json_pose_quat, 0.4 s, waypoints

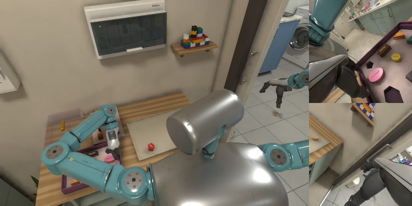R 398 -463 256, 0 0 -100, 100 0 0, 96, tips 15 -12 123, 21 106 124, 4 106 125. L 376 332 65, 1 -1 -100, 99 14 0, 31, tips 15 -15 124, 15 -79 125, 6 -43 74. Base. Camera -146 208 826, 74 -12 -66, -19 -98 -3
{"right": {"position": [0.398, -0.463, 0.256], "rotation": [0.001, 0.707, 0.707, 0.000], "gripper": 0.096, "thumb": [0.015, -0.012, 0.123], "index": [0.021, 0.106, 0.124], "middle": [0.004, 0.106, 0.125]}, "left": {"position": [0.376, 0.332, 0.065], "rotation": [0.005, 0.654, 0.756, -0.002], "gripper": 0.031, "thumb": [0.015, -0.015, 0.124], "index": [0.015, -0.079, 0.125], "middle": [0.006, -0.043, 0.074]}, "base": [0.000, 0.000, 0.000]}

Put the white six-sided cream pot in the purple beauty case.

{"right": {"position": [0.398, -0.463, 0.255]}, "left": {"position": [0.404, 0.183, 0.072], "rotation": [0.002, 0.617, 0.787, -0.002], "index": [0.015, -0.078, 0.125]}}
